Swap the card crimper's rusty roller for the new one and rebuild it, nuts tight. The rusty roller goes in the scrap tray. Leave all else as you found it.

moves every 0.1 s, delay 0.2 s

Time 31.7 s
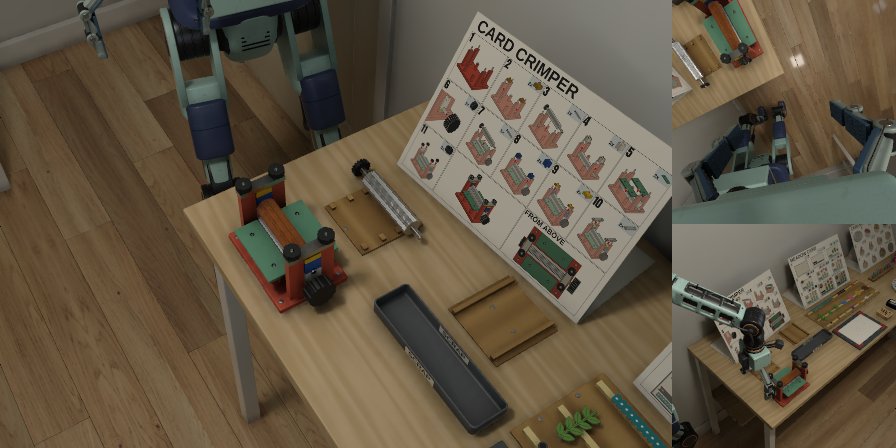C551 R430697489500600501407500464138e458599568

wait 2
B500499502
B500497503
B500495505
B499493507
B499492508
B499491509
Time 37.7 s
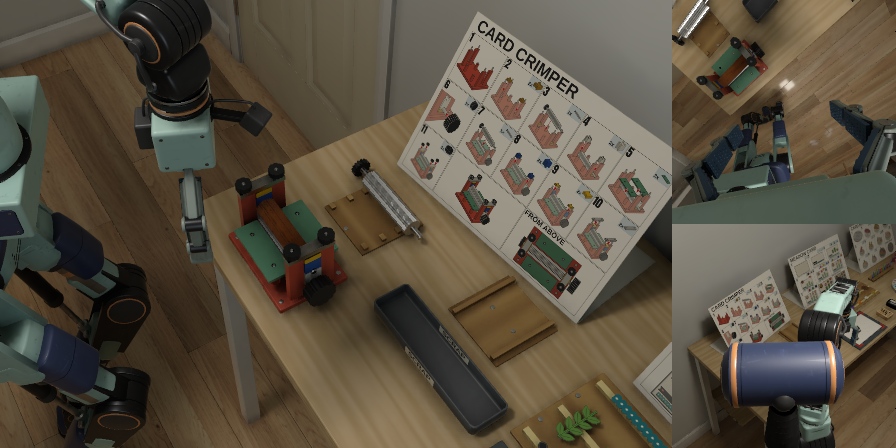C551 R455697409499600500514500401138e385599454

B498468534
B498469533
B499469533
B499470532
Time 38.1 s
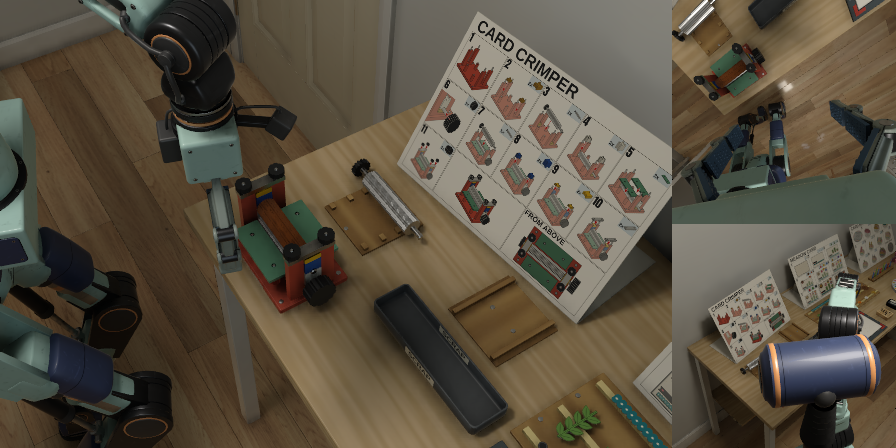C551 R461697406499600500525500403138e387599442

B499472530
B499473529
B499474528
B498474527
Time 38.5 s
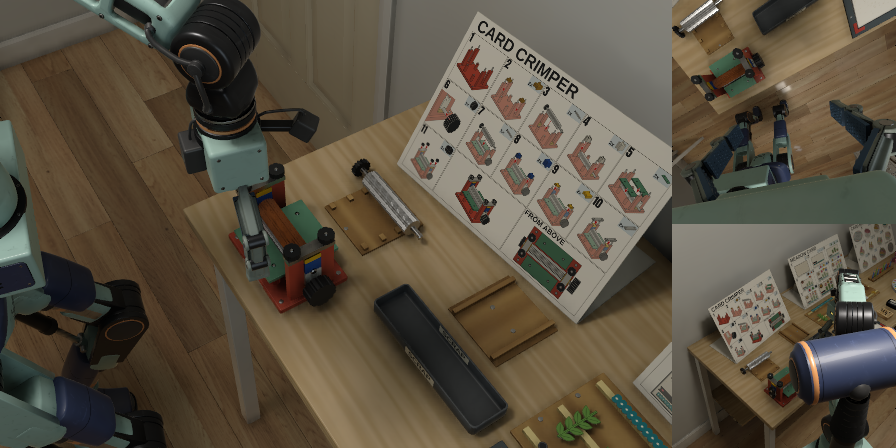C551 R467697403499600500534500406138e389599432

B498475526
B499477524
B499479523
B499480521
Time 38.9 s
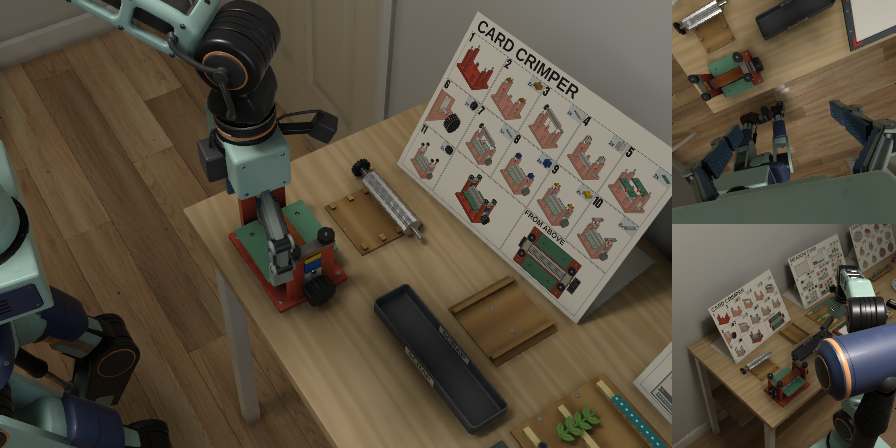C551 R473697401499600500542500409138e392599424

B499482520
B499483519
B499484517
B499485515
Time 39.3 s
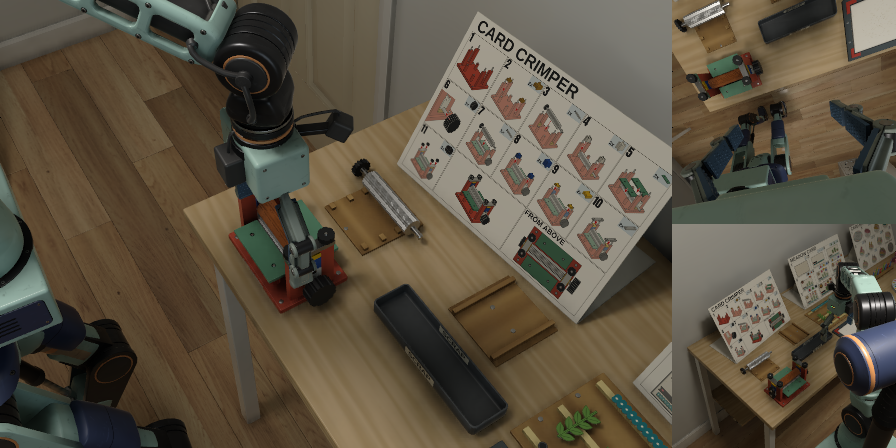C551 R477697400499600500548500412138e396599417

B499487514
B499489513
B500490511
B500491509
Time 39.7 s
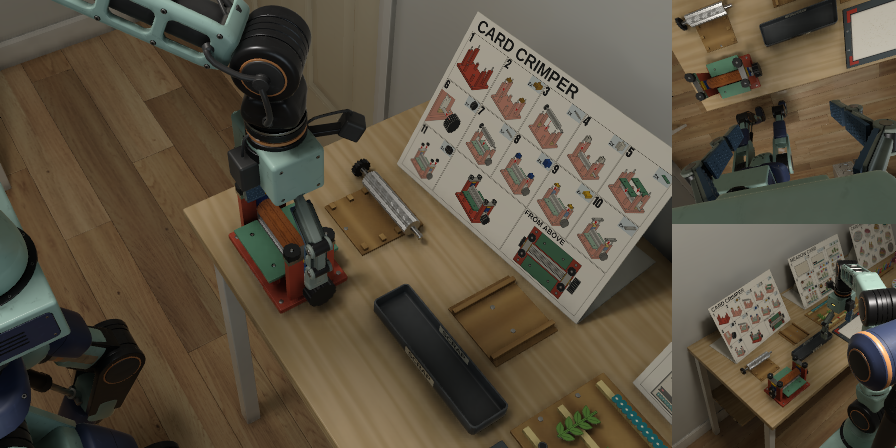C551 R480697399499600500552500415138e398599412

B499492508
B499494506
B500496504
B500497503
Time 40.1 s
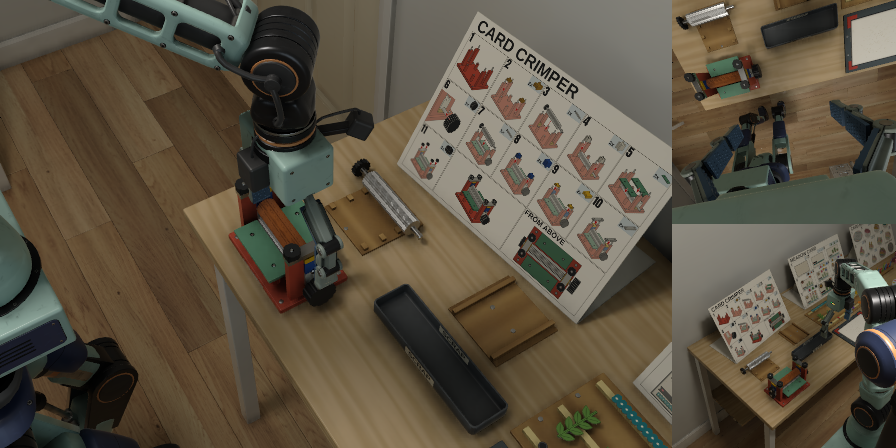C551 R482697399499600499555500416138e400599410

hold
hold
hold
hold
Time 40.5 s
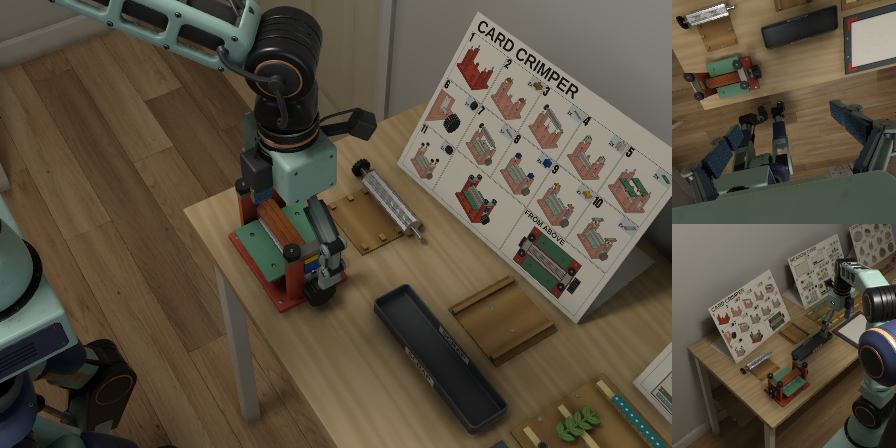C551 R483697399499600500555500417138e400599409

hold
R500500501500508500460
R500500504500518500460
R499500507500531500460
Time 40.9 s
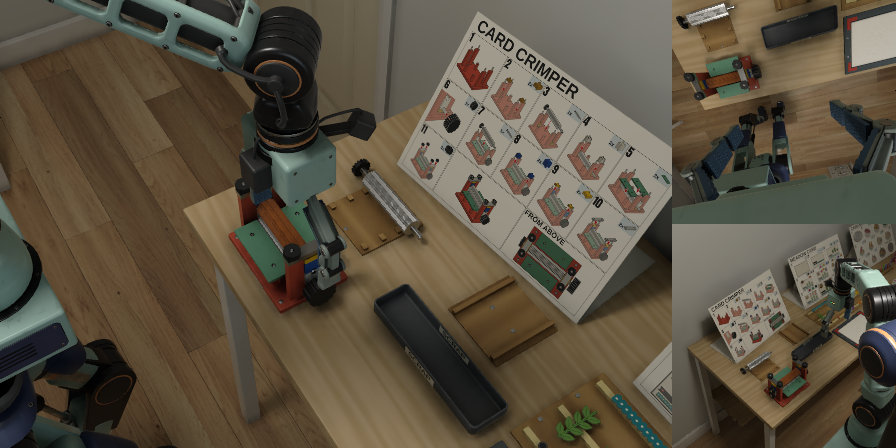C551 R483697399499600500554500416138e400599409

R498500510501544500460
R498500514501551500460
R498501518501553501460
R497503521501554501460
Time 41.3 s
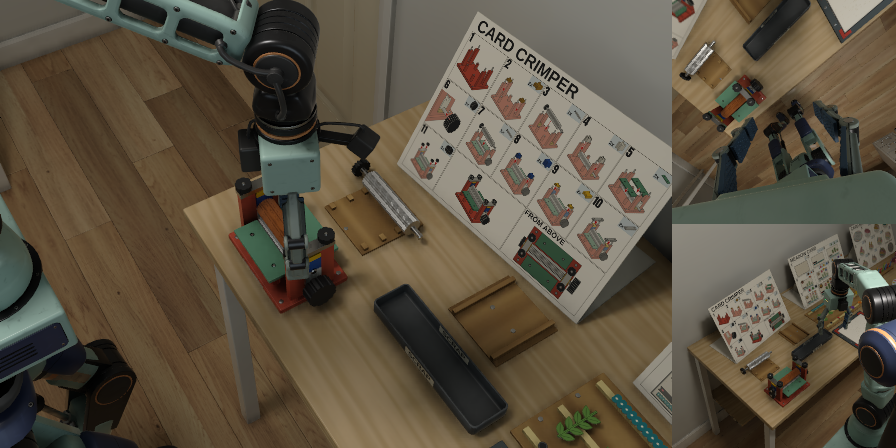C551 R482697402499600500502500400090e399599409

R497508524500555500471
R497520526500555500500
R497532527501556500500
R497538525501555500500
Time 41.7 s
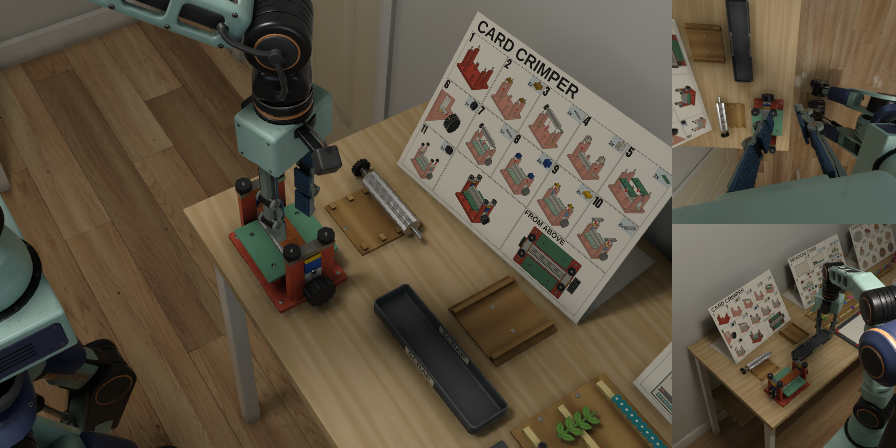C551 R481700412500600500428500431040e399599411

R497539524501555500500e512507525
R498538521501554500500e512509529
R498537517501554500500
R498530512501549500500
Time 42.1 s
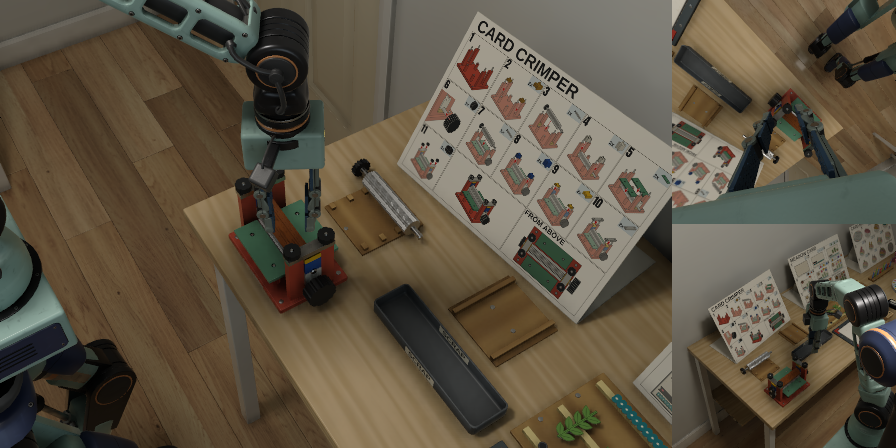C551 R480716423500600501400500508040e403601419

R499523509500543500500
R500514506500529499500
R499507503501514499500
R499502500501506500500
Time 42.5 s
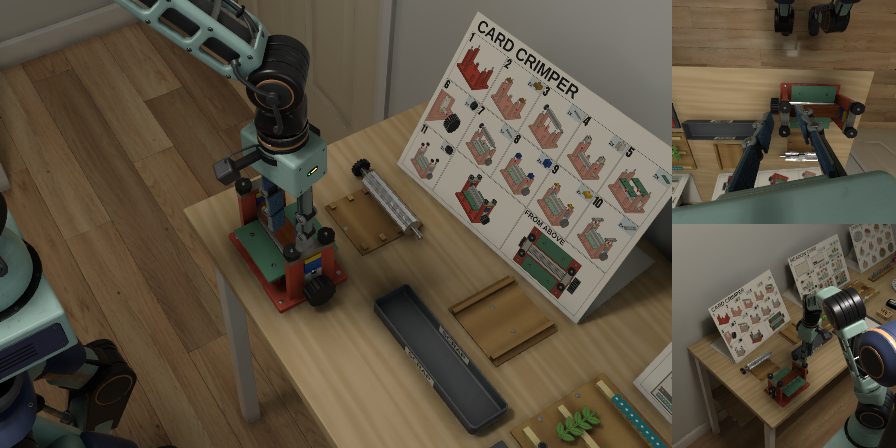C551 R479729428500600500429500570040e408606431

R500500500
hold
hold
R500507500
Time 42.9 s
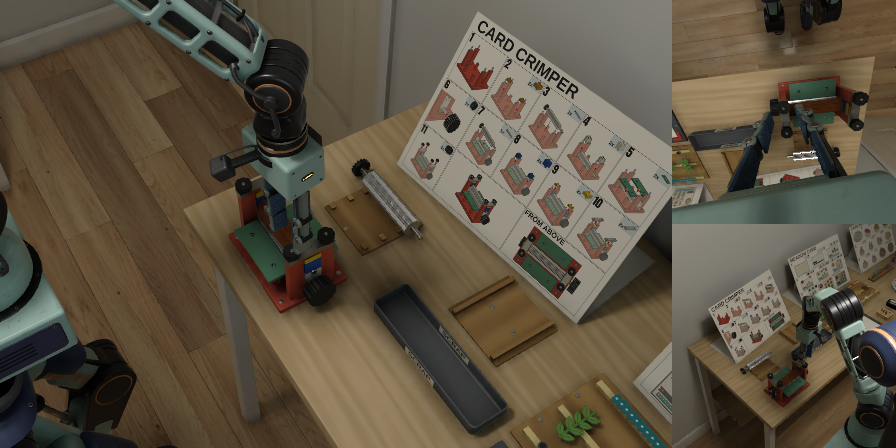C551 R479730429501600501436500577040e409606433

R500514500
R501519500
R501520500
R500516500
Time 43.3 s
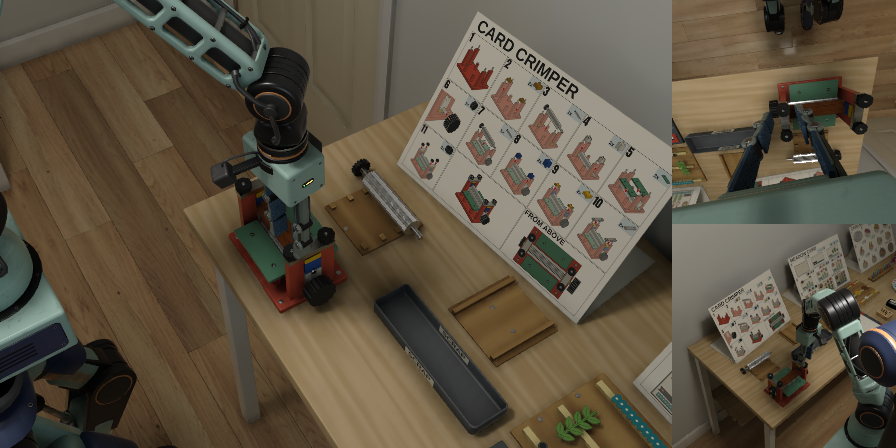C551 R479734429500600501435500576040e410607434

R500510500
R500504500
hold
hold
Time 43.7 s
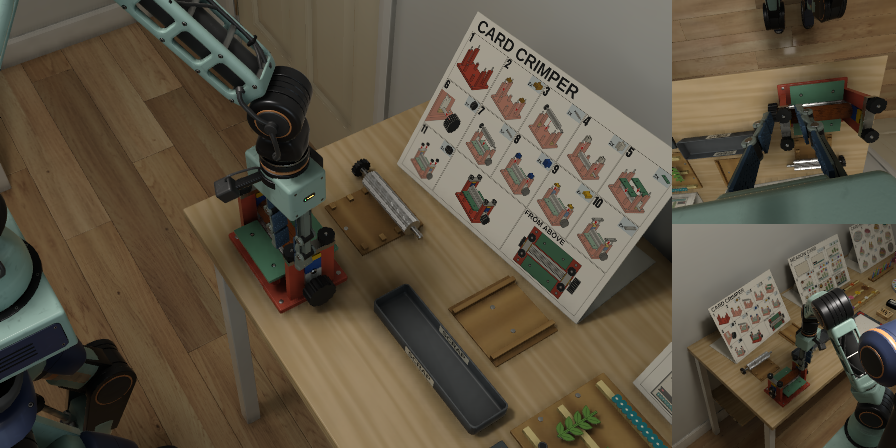C551 R479740429500600501435500576040e415610437

R500500500499500500460
hold
hold
hold
hold
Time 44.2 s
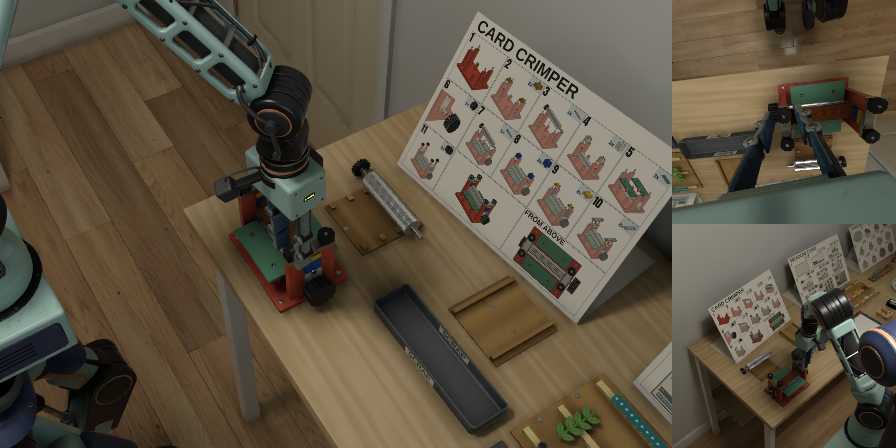C551 R479740429500600500435500576031e415610437

hold
hold
hold
R500500500500475500500
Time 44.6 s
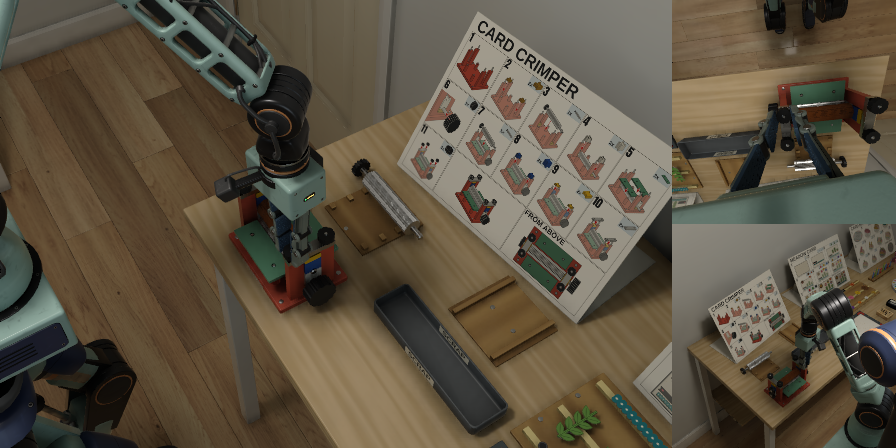C551 R479740429500600500435500576024e415610437

R500500500500450500500
R500500500500442499500
R500500500500442499500
R500500499500441499500
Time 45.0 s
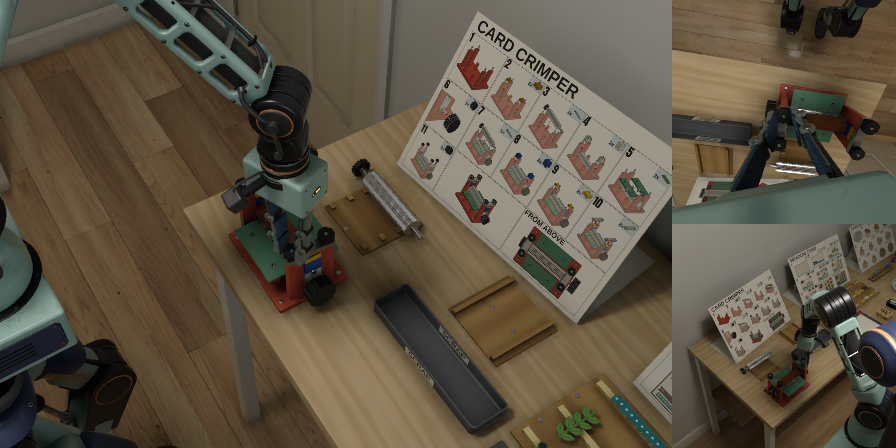C551 R479740429500600500412500547024e416609434

R500500499500442499500
R500500499500442499500
R500499500500442499500
R501499500500441499500
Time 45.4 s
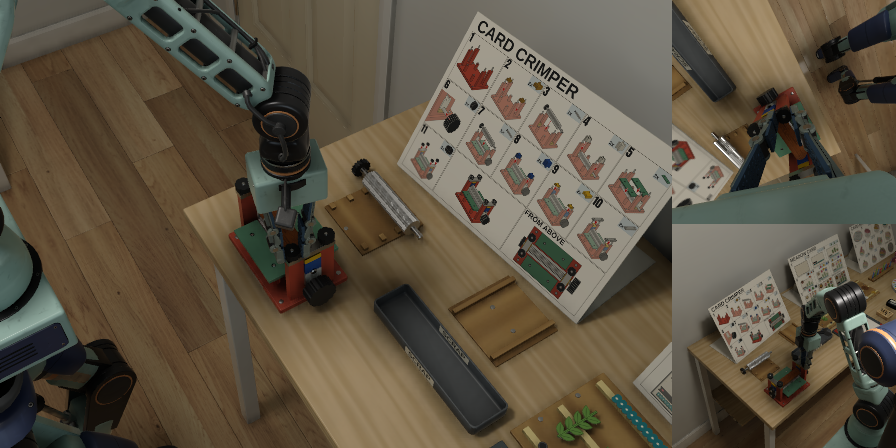C551 R479740429499600501408500461024e417608426

R501499499500442499500
R501499499500443499500
R501499500500442499500
R501499500500442499500
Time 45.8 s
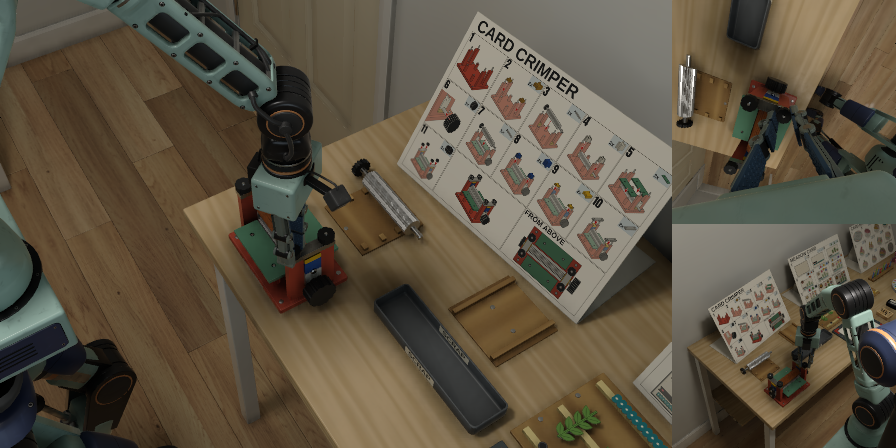C551 R479740429498600500473500404024e419607421

R501499500500441499500
R501499500500442499500
R501499500500442499500
R501499500500441499500
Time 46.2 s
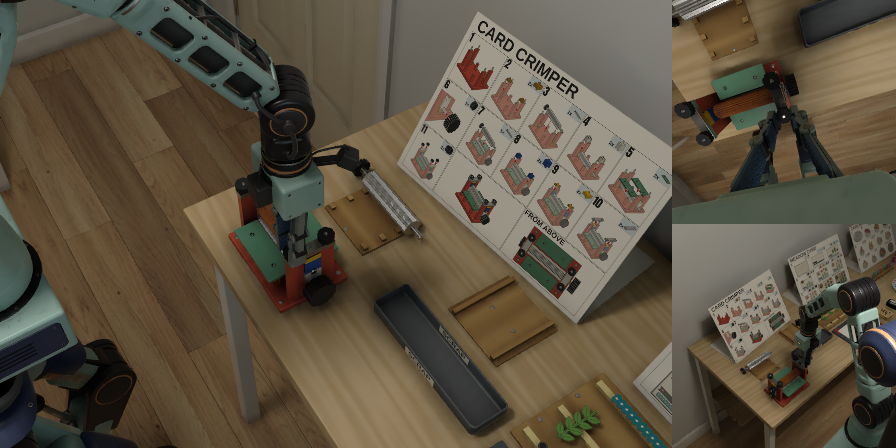C551 R479740429499600500558501418024e420606416

R501499500500441499500
R500499500499441499500
R500499500499441499500
R500499499500442499500
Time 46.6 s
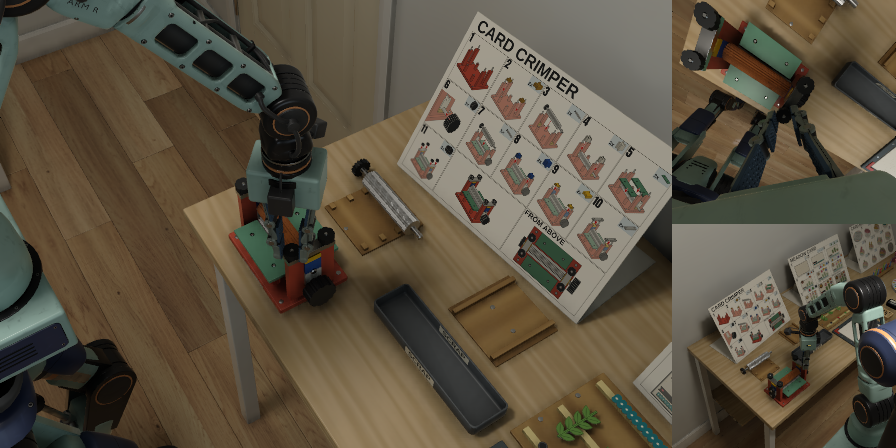C551 R479740429499600500600501494024e421606411

R500499499500446499500
R500499499500467499500
hold
hold
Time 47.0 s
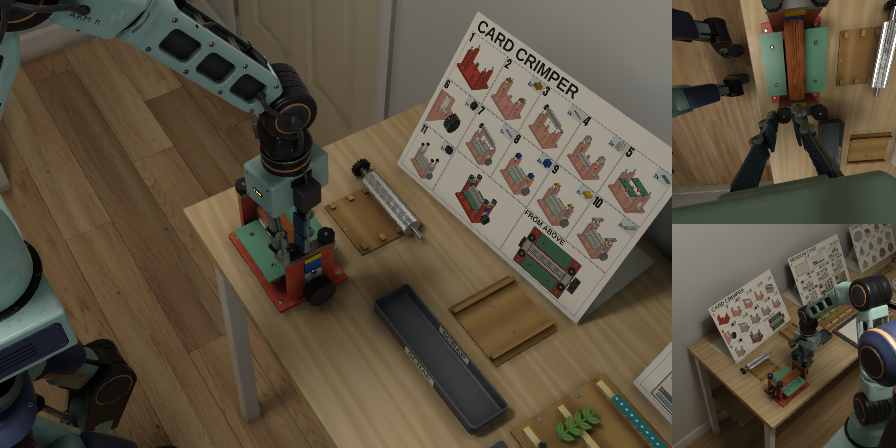C551 R479740429500600499568501573024e422607406

hold
R500499499501500499510
R500499499501500499509
hold
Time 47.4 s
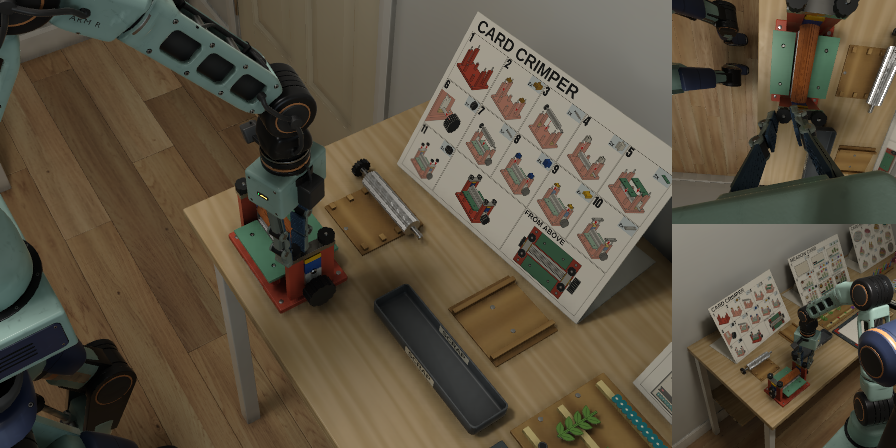C551 R479740429500600499561501580024e423607405

R499501501500501500500
R500501500500514500500
R500500500500537500500
R500500500501553500500
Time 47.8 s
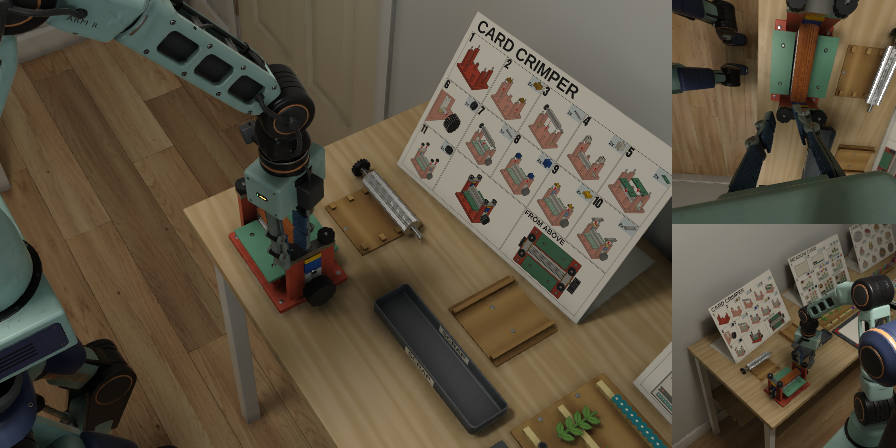C551 R479740429500600499563500578033e422606405

R500500501501559500500
R500500500500558500500
R500500500500559501500
R500500500501559501500
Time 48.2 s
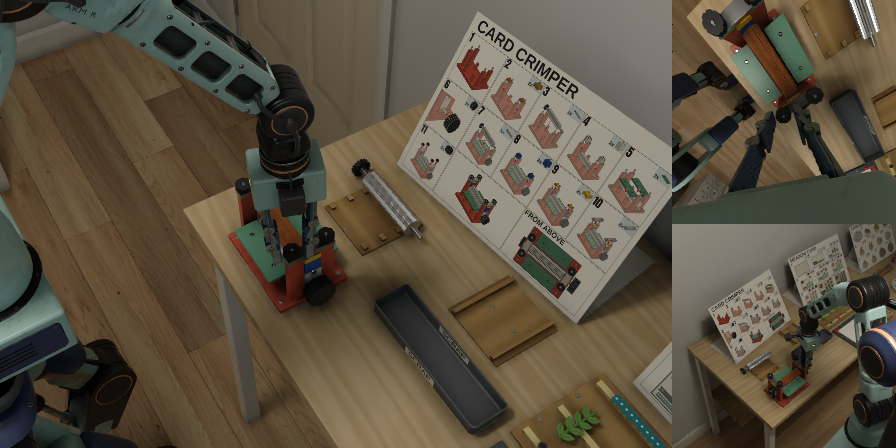C551 R479740428500600499600500510033e421606409

R500500500501558500500
R500500500500557500500
R500500500500559500500
R500500500500559500500
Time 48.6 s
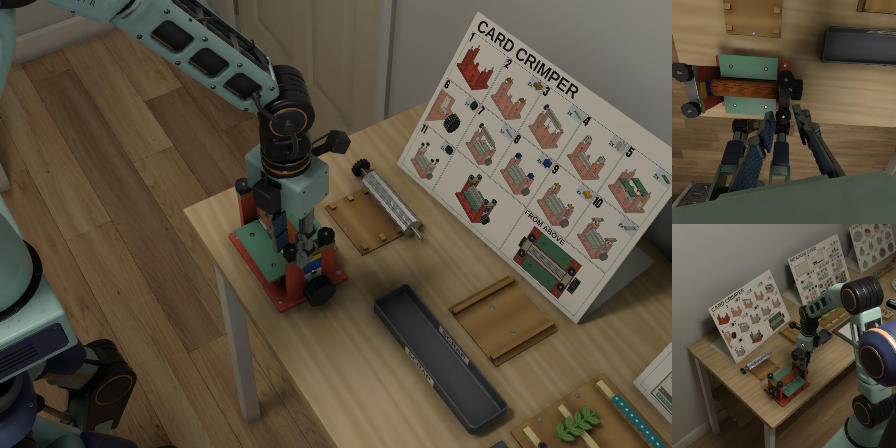C551 R479740428499600500570500428033e420606414

R499500500501558501500
R500500501501557501500
R500500500500559500500
R500500500500558500500
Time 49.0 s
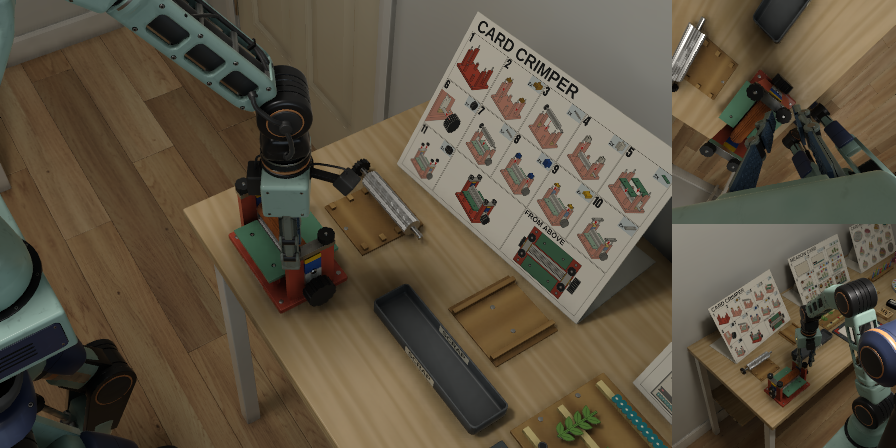C551 R479740428499600501487500401033e419606419

R500500500501559500500
R500500500501558500500
R499501500500558501500
R499501500500558501500
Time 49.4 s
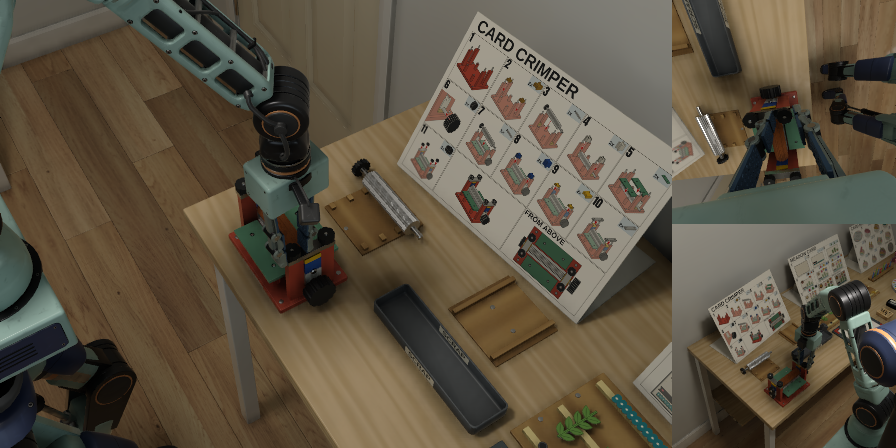C551 R480740428500600501414501448033e417607424

R500500500500558500500
R500500500500558500500
R500500500500558500500
R500500500501558500500e495507522
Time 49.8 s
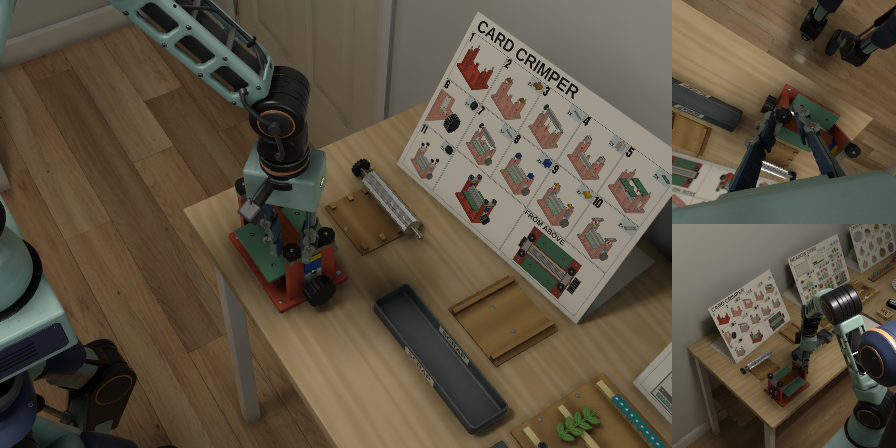C551 R479740428500600501406500535033e416608430

R499501500501559501500
R500501501500545501467
R501500501500521500500
hold
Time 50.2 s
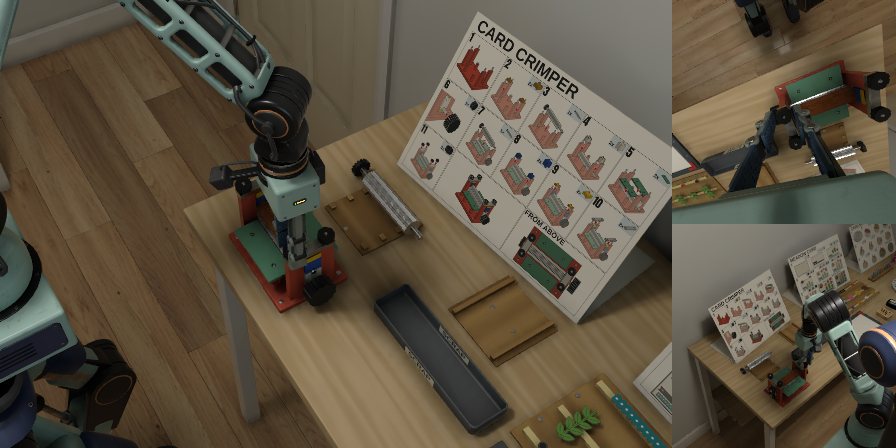C551 R479740428500600501466500594032e414611440

R500499500500500500500
hold
hold
R500499500500486500500
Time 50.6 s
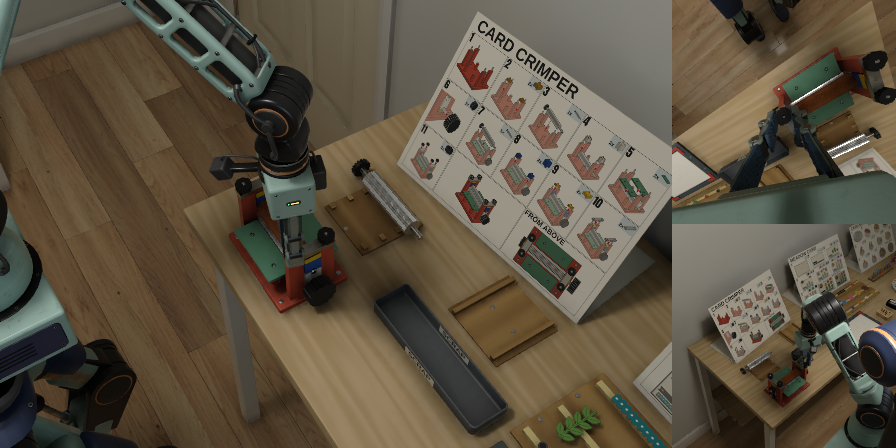C551 R479740428501600500476500597024e414612442

R500499500500463500500
R500499500499447499500
R500499500499443499500
R500499500500442499500
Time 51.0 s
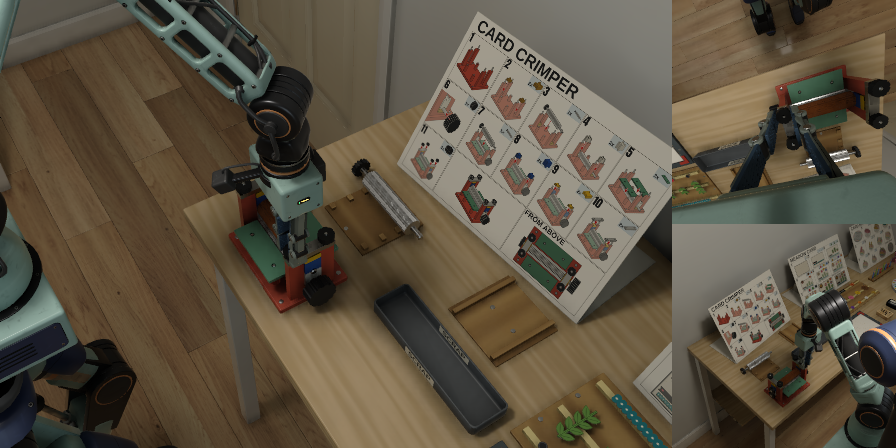C551 R479740428500600501442500581024e414611439

R500499500500442499500
R500499500499442499500
R500499500499441499500
R500499500500442499500
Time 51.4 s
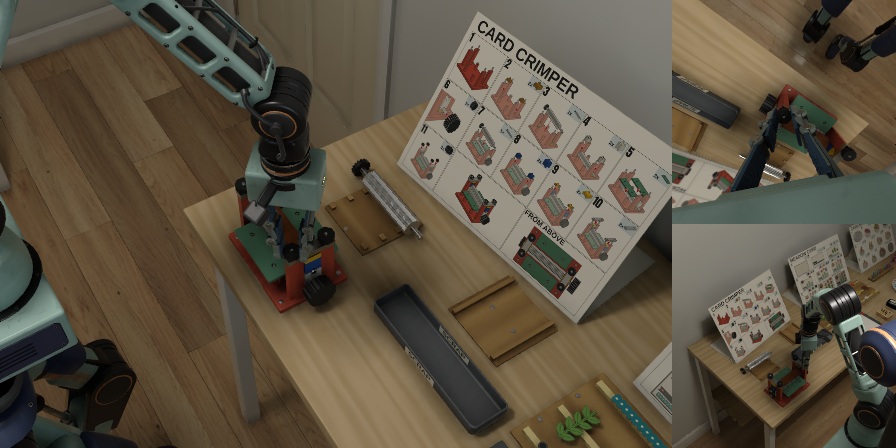C551 R479740429499600501400499505024e416608431

R500499500500443499500
R500499500500442499500
R500499500500441499500
R501499500500440499500
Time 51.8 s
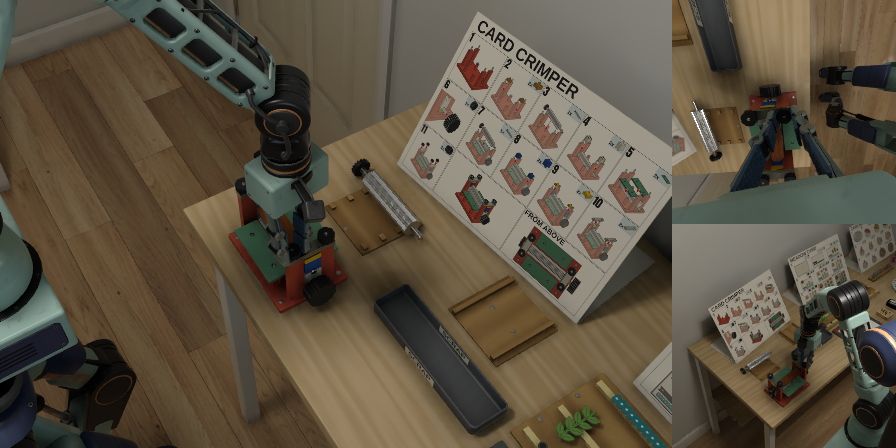C551 R479740429499600500433499426024e418607425

R501499500500441500500
R501499500500442500500
R501499500500441500500
R501499500500442500500
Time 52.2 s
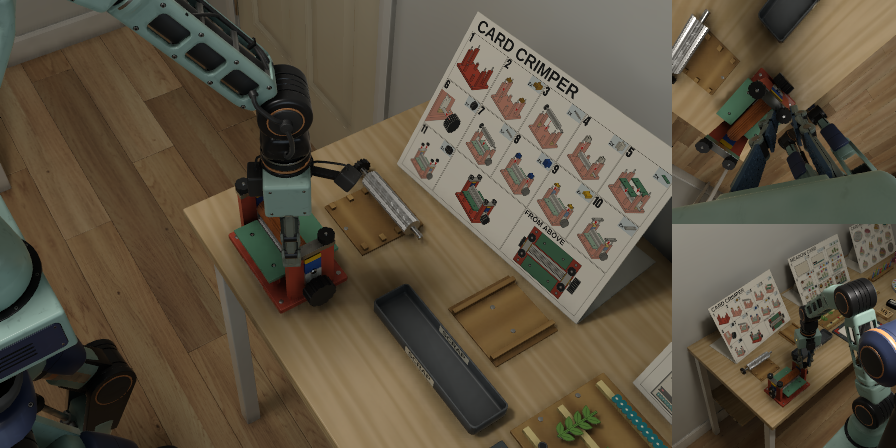C551 R479740429499600500517500401024e419607419

R501499500500441499500
R501499500500442499500
R500499500499441499500
R500499500499442499500
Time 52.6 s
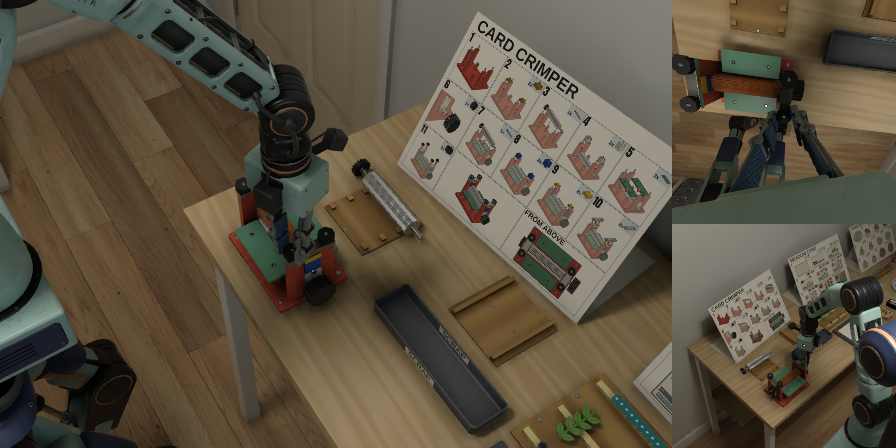C551 R479740429499600500587501452024e420606414

R500499500499442499500
R500499500500442499500
R500499500500442499500
R500499500500456499500
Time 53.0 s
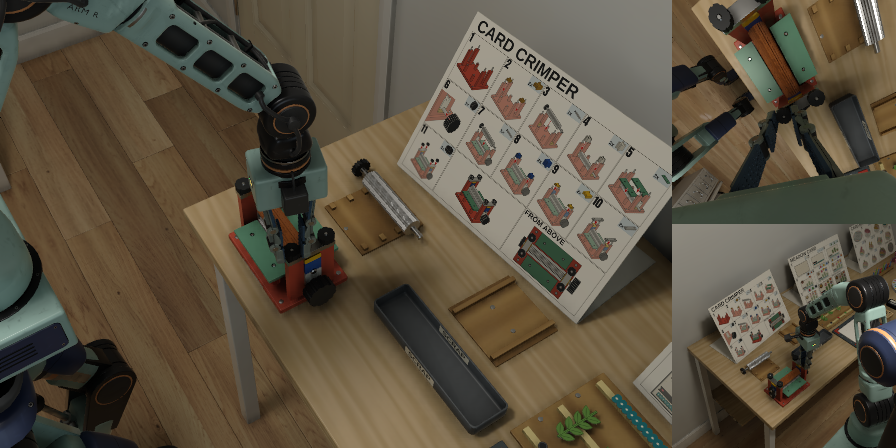C551 R479740429500600499592501539024e422606409

R500499500500479499500
hold
hold
R500499500500500500500
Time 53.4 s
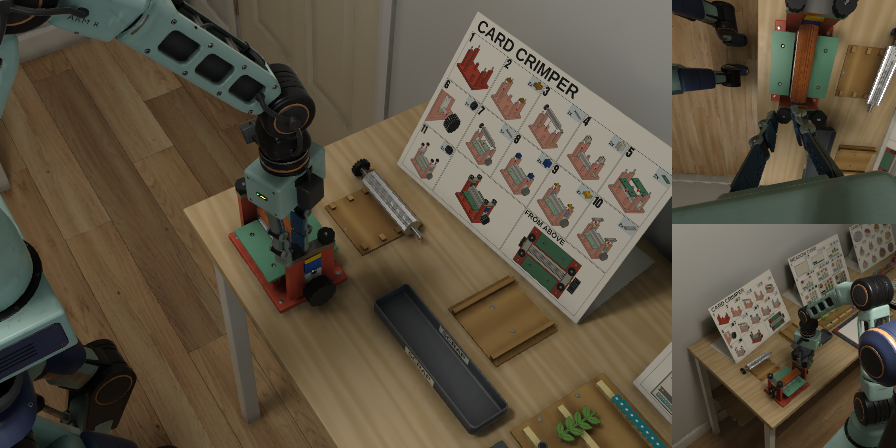C551 R479740429500600499561500579024e422607405

hold
R500499500500500500510
R500499500500500500509
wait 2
R500500500500514500500
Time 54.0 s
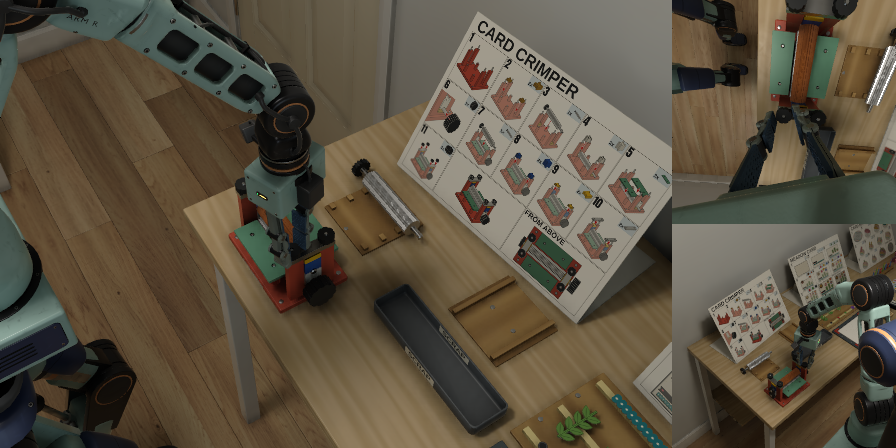C551 R479740429501600499561500579033e422606405

R500500500500538500500
R500500500501553500500
R500500500501558500500
R500500500500558500500
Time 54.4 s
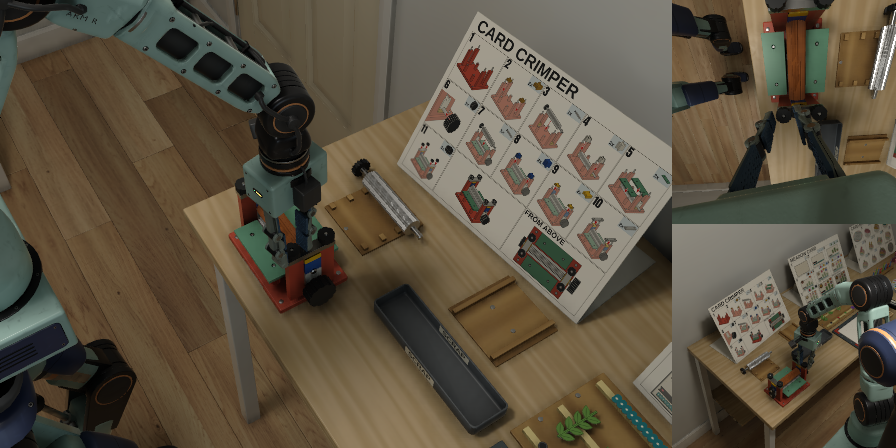C551 R479740429500600499579500561033e422606407

R500500500500559500500
R500500500501559500500
R500500500501559501500
R500500500501558501500
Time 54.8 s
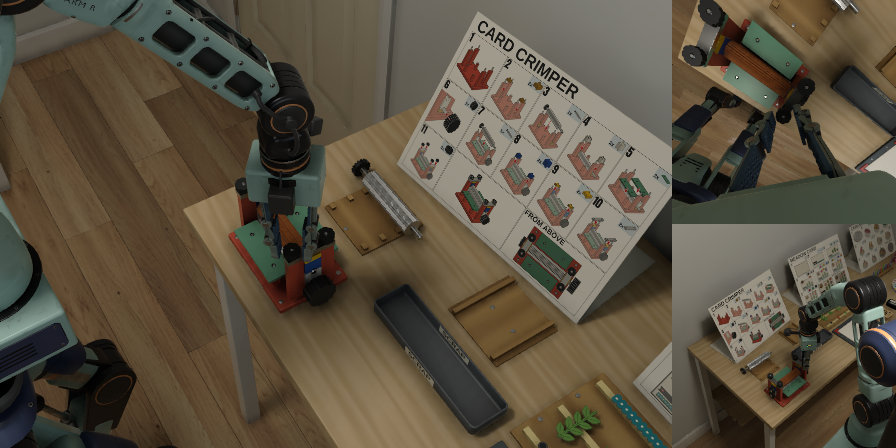C551 R479740429500600499597500476033e420606412

R500500500500558500500
R499500500500559500500
R500500500501559500500
R500500500501559501500
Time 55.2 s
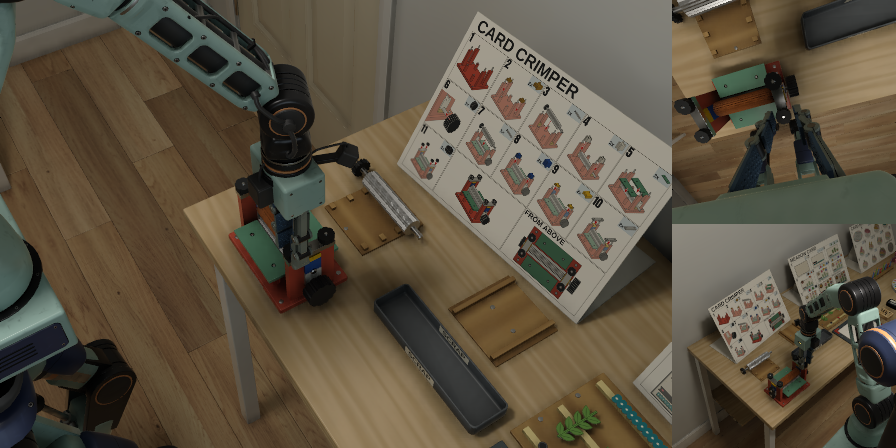C551 R479740429499600500542500409033e419606417

R500500500500558501500
R500500500500558500500
R500500500500559500500
R500500500501559500500
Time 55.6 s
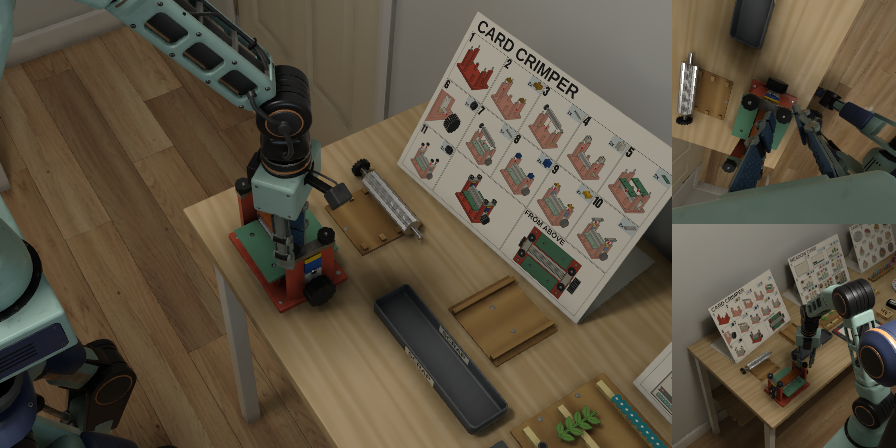C551 R479739428499600501456500410033e418607421

R500501501501558500500
R499501500500558501500
R500500500500559501500
R501500500500559500500
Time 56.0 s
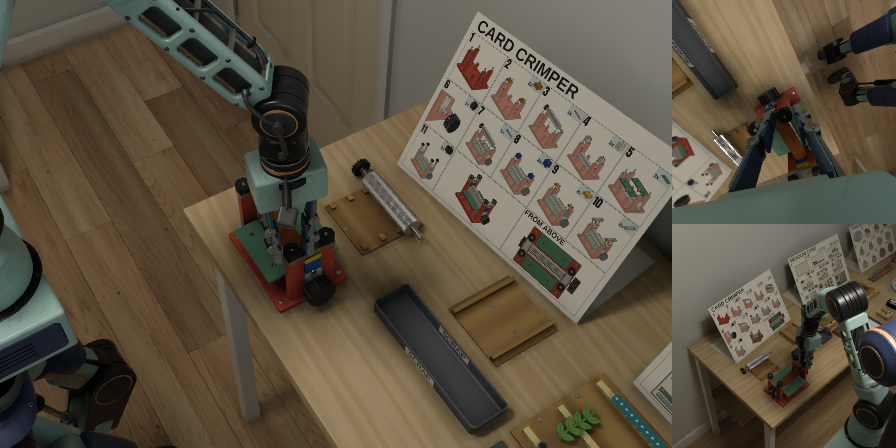C551 R480740429500600501402501479033e417607427

R500500500500558500500
R499500500500559500500
R499501500501559500500
R500501500501546500467
